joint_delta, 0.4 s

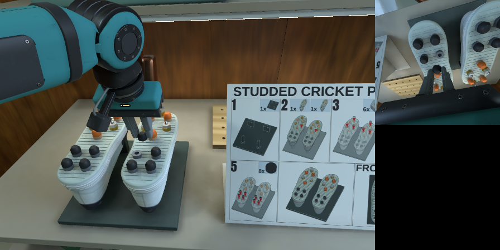R joints 46 -28 121 9 71 -30, 344 -247 192, 30 -10 -95, 30 95 0, 19. Base. Camera -83 -265 478, 82 -15 -55, -21 -98 -5

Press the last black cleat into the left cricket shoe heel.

R498473520500510503489 B500500500
